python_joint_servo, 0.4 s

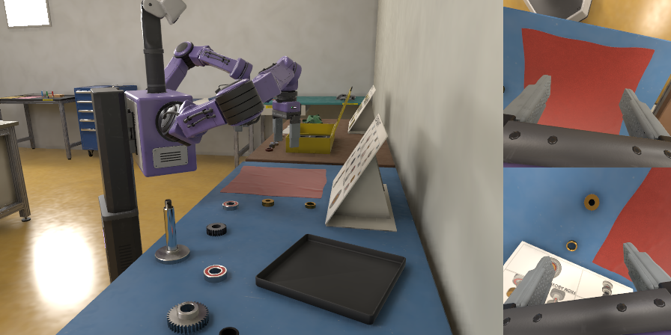R joints 149 73 52 124 -25 -121 89, 387 -290 213, 0 0 -100, 0 100 0, 94. L joints 140 26 66 114 -21 -91 61, 377 39 212, 0 0 -100, 62 78 0, 94. Torso joints 707. Base. Camera -196 -1360 466, 38 88 -27, 91 -40 -2
right.servo_j([2.608, 1.266, 0.907, 2.167, -0.434, -2.105, 1.548])
right.gripper.move(0.094)
left.servo_j([2.442, 0.446, 1.150, 1.983, -0.372, -1.581, 1.068])
left.gripper.move(0.094)
torso.move(0.707)
base.move(0.000, 0.000, 0.000)

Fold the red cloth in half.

right.servo_j([2.608, 1.265, 0.906, 2.168, -0.435, -2.103, 1.547])
left.servo_j([2.439, 0.444, 1.149, 1.978, -0.373, -1.581, 1.065])
base.move(0.009, 0.000, 0.012)
